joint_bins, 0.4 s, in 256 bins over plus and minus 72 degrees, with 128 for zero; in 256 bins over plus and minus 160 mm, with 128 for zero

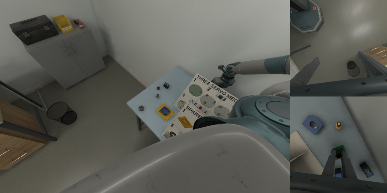R joints 69 89 -115 84 -85 44 16, 337 -726 59, 0 0 -100, -38 -93 0, 19. L joints -17 109 18 110 107 -83 25, 466 528 434, 0 0 -100, 0 100 0, 128. Torso joints 891. Base. Head -25 57. Camera 117 -31 783, 49 -23 -84, -43 -90 0

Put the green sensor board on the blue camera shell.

133 117 139 130 122 144 77 0 127 128 128 128 128 128 128 255 128 128 128 128 128 128
